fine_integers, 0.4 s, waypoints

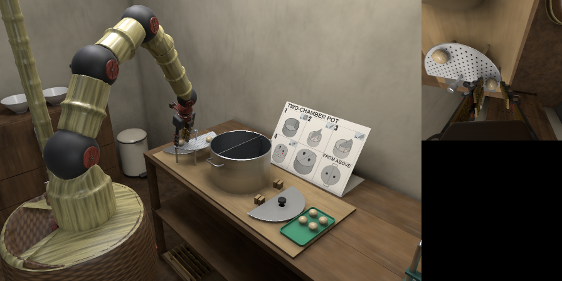R 496 538 141, 0 44 -90, -93 -34 -17, 41. Base. Camera 51 -800 860, 36 81 -46, 91 -42 -3
49592,53845,14066,-22759,15305,3512,4144,0,0,0

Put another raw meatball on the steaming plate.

53746,41759,22932,-22119,16049,3314,4144,-13,-4,0
